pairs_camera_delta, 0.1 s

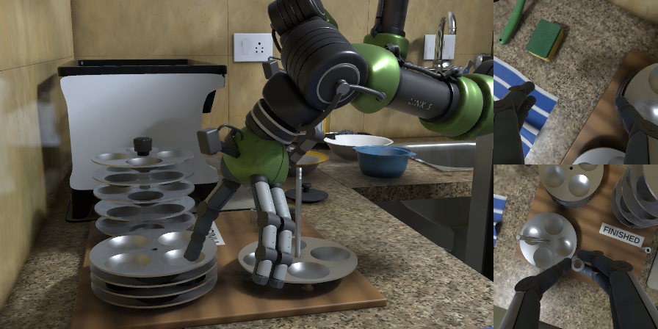R 64 -16 843, -27 96 5, -60 -21 77, 6, tips 0 -12 144, 12 11 146, -12 12 146. L -20 104 603, -25 95 -16, -64 -4 77, 120, tips 0 69 145, 12 -68 147, -12 -68 147. Camera 1188, 0 -98 -22

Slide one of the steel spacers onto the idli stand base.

R: position x=+8 y=-15 z=-65 rotation rx=+0.5 ry=-0.4 rz=-0.7 grip=-6 thumb thumb_x=+0 thumb_y=+9 thumb_z=-4 index index_x=+0 index_y=-8 index_z=-3 middle middle_x=+0 middle_y=-9 middle_z=-3 | L: position x=+0 y=+0 z=+0 grip=+1 thumb thumb_x=+0 thumb_y=+0 thumb_z=+0 index index_x=+0 index_y=+0 index_z=+0 middle middle_x=+0 middle_y=+0 middle_z=+0
